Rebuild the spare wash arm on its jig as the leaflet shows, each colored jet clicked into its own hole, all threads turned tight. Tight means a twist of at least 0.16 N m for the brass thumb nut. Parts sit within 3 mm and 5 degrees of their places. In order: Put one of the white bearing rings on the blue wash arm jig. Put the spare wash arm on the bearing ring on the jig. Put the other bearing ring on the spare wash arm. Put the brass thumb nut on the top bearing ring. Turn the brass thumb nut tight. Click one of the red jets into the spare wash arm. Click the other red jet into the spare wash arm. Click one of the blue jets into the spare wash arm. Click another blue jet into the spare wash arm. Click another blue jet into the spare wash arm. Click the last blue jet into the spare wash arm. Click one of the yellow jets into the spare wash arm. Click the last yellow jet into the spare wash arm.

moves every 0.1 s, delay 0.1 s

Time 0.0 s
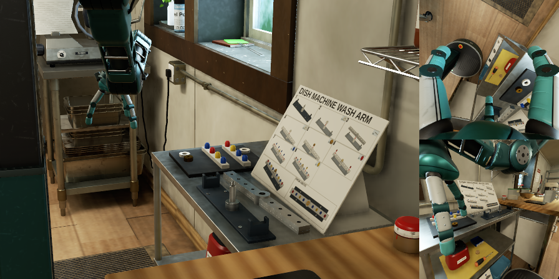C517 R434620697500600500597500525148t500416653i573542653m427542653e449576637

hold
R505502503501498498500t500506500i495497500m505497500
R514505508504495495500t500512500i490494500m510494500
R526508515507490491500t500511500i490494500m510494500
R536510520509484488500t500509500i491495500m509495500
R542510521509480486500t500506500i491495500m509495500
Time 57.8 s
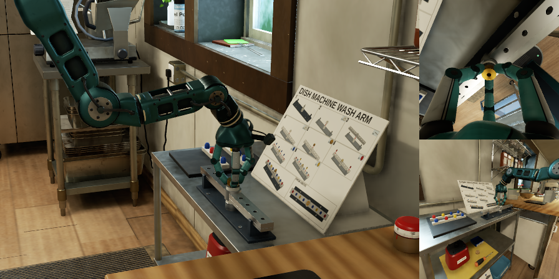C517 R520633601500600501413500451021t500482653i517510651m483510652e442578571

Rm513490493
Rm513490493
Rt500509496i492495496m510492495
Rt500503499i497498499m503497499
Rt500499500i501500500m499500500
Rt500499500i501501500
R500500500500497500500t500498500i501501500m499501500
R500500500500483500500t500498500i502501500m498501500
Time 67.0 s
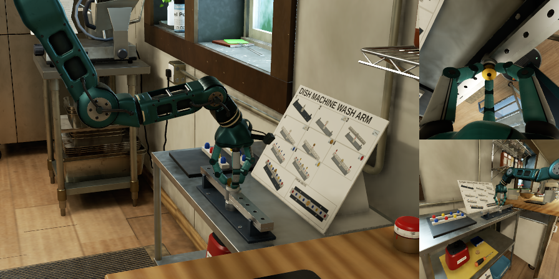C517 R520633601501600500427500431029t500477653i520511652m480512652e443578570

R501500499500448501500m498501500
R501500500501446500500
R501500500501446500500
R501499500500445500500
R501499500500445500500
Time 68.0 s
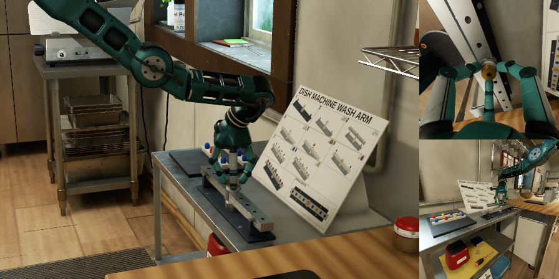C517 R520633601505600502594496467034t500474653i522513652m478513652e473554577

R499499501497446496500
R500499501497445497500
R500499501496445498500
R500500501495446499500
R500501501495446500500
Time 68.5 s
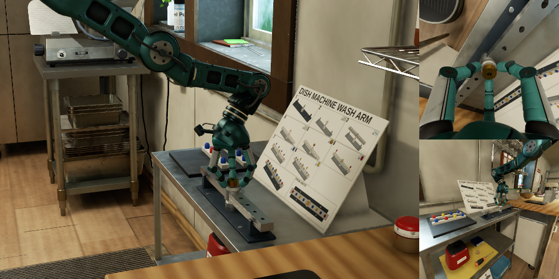C517 R520633601506600503576493564034t500474653i522513652m478513652e473551587

R501500501496446502500
R501500501496446503500
R500500500497445502500
R500501500498445501500
R499501500499446501500
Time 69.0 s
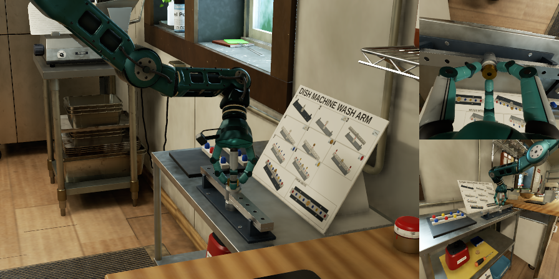C517 R520633601500600500483500599034t500474653i522513652m478513652e460563587

R499500500499446500500
R499500500500445499500
R500500500501446499500
R500500499501446500500
R500501499500447500500
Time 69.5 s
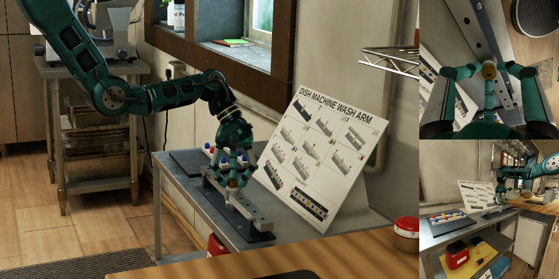C517 R520633601499600500407500536034t500474653i522513652m478513652e445575578

R500501500500451499500
R500500500501459499500
R500500499501476499500
hold
R500500500
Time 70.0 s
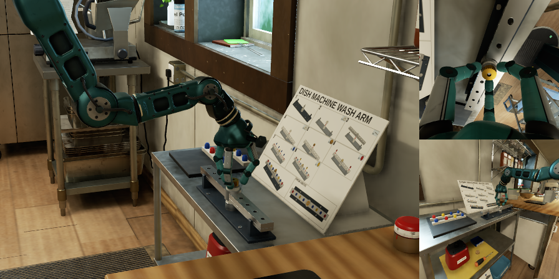C517 R520633601501600500402501478034t500474653i522513652m478513652e441578573

hold
Rt500504500i498499500m502499500
Rt500506500i496498500m504498500
R500501500500500501500t500506500
Rt500506500i496498500m504498500
Rt500506500i496498500m504498500
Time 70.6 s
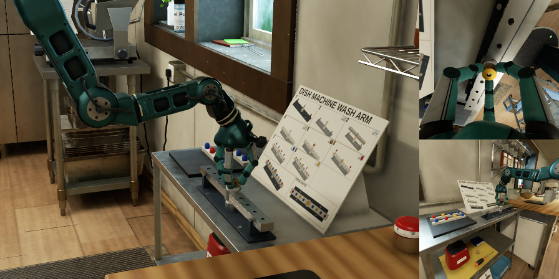C517 R520633601500600500402500478026t500480653i519511652m481511652e441578573

R499500500t500501499i496497500m499500500
R499500500500503500500t500504498i495497498m505497498
R499501500500517500500t500509496i491495495m510494495
R499501500500533500500t500510496i491495495
R499500500500545500500i491495495m510494495
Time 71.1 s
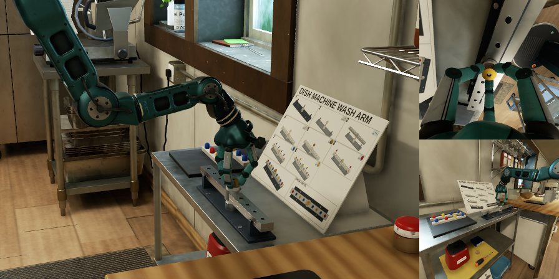C517 R520633601500600500400500496022t500482653i517510652m482510652e442578575

R499500500499552500500t500510495i490494494m511493494
R499500500499554500500t500512495i488493494m512493494
R500500500500555500500i488493494m513492494
R500500501500555501500t500512495m512492494
R500500501499555501500
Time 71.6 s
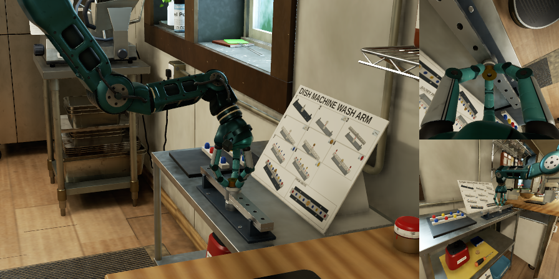C517 R520633601501600501442500581021t500482653i517510652m482510652e453569584

R500500501500555500500
R500499501501554499500
R500499501503554498500
R500500501504555497500
R500499500505555498500
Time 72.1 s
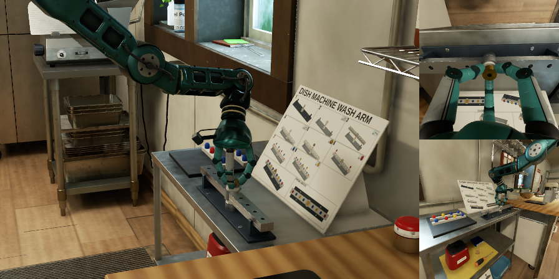C517 R520633601504600501540497592021t500482653i517510652m482510652e469554589

R500499500505555499500
R501500501505555500500
R502500501505554501500i487492493m512492494
R502500500505554502500
R502500500504555503500
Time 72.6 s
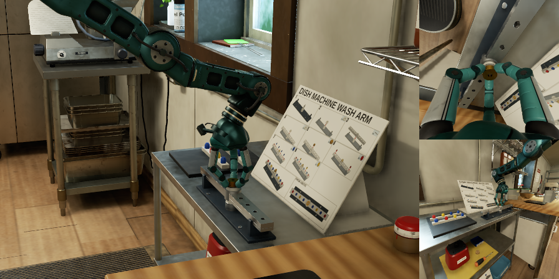C517 R519633601507600501599493513021t500483652i517510652m483510652e475550582

R503500500503555504500
R503500500502555505500
R503500500502555504500
R502500499501555502500
R502500499501556500500
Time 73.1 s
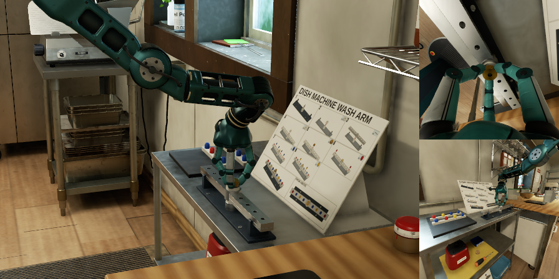C517 R519633602500600499562500422021t500483653i517510652m483510652e466562573

R502500499501556499500
R501500498501555499500
R501500498501555499500
R500500498500555499500
R500500498500554499500
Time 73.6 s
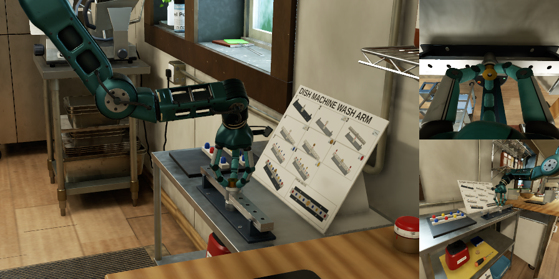C517 R520633602499600500463500407021t500482653i517510652m483510652e448575570

R500500498500549498500
R500500498500541498500
R500500499500524499500
hold
R500500499499501499500
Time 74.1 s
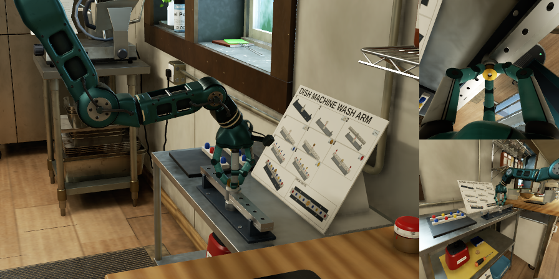C517 R520633602500600501412500452021t500483653i517510652m483510652e442578571

hold
hold
R499500498500500500500t500508496i490494495m509495496
Rt500503499i496498499m503498499
Rt500499500i501500500m499500500
R499500499500497500500t500499500i501501500
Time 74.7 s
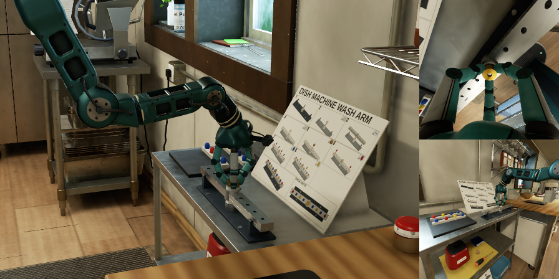C517 R520633602500600500412501452023t500482653i517510653m482510652e442578571

R499500499500484500500t500499500i502501500m499501500
R500500499500470500500t500498500i502501500m498501500
R501500499500459500500t500494499i504503500m495503500
R501500500500453500500t500494499i503502500m496502500
R501499500500450500500m498501500
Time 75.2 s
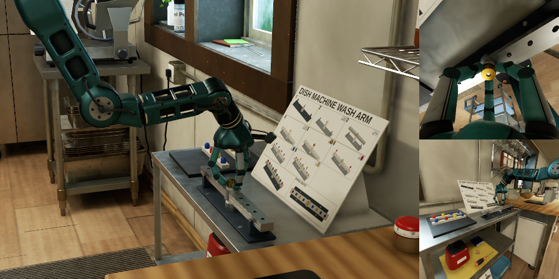C517 R520634601500600500446500416032t500476653i521512653m479512652e447576569

R501499500501450500500t500499500
R501499501501450500500
R501500500500450500500t500501500
R501500500500450500500
R501499500500451499500
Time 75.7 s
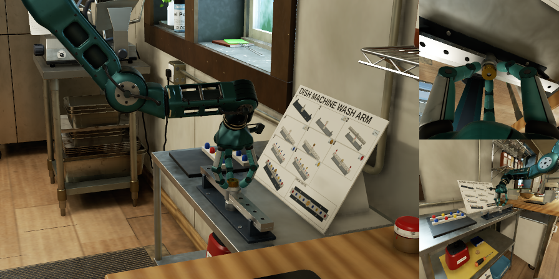C517 R520634601500600500537500407035t500474653i522513653m477513652e464565572

R500499500500451498500
R500499500500450497500
R499499501500450496500
R499499501499451496500
R499500501498456496500
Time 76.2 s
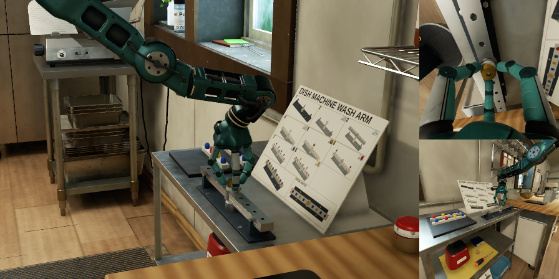C517 R520634601505600502597496476035t500474652i522513653m477513652e475551579

R500499501498463497500
R500500500498478499500
R500499500
hold
hold
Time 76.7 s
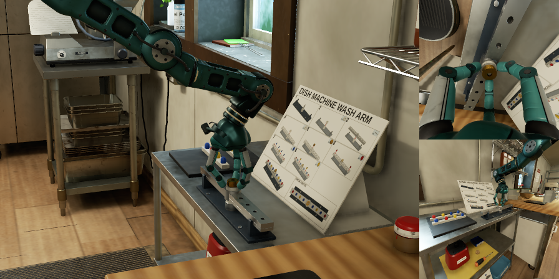C517 R520633601507600502598493520035t500474652i522513653m477513652e475549583

Rt500503500i497498500m502499500
Rt500505500i495497500m504498500
Rt500505500
Rt500505500i495497500m504498500
Rt500505500i495497500m504498500
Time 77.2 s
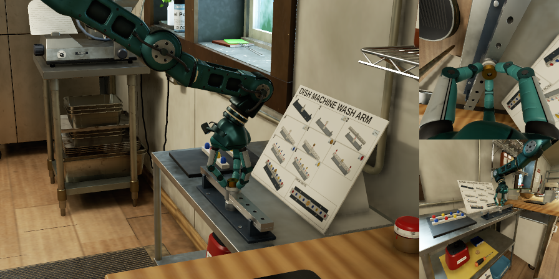C517 R520633601507600502598493520027t500479653i518511653m481511652e475549583

R500500500501503500500t500500499i500500499m504498500
R500501500501516501500t500499499i500500499m501499500
R501501500501530502500t500512495i486492493m512493494
R501500500502541503500t500520491i476486486m521488487
R500500499502547504500t500518492i478487488
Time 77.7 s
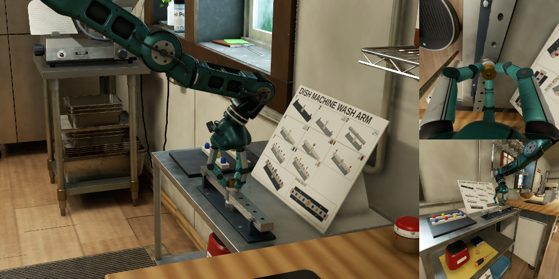C517 R520633601506600502599494488022t500480652i516509652m483510652e475551579

R500500499501549504500t500520490i476486485m522487485
R500500499500550504500t500522488i473485482m525486483
R500500499501550503500t500525487i471483480m527484481
R500500500501550501500t500527485i468482477m530483478
R499499500500550500500
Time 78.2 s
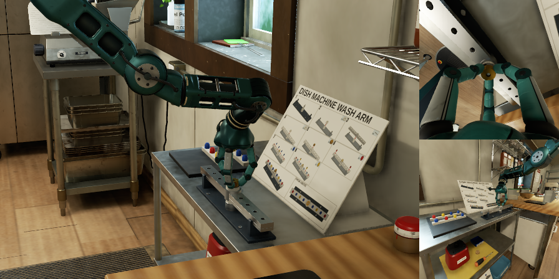C517 R520634601500600500549500413020t500481652i515509652m484509652e463565571

R499499500500550500500
R499500500500550500500
R499500500500550500500
R500499500500550499500
R500499501500550499500
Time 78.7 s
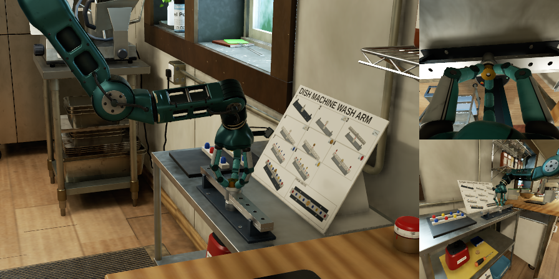C517 R520634601499600500458500409020t500480652i515508652m484509651e447576569

R501499501500546499500
R501500499500539499500t500527484i467481475m527483480
R499500500501523500500
R498500500500509500500t500523486m532481478
Ri469483477
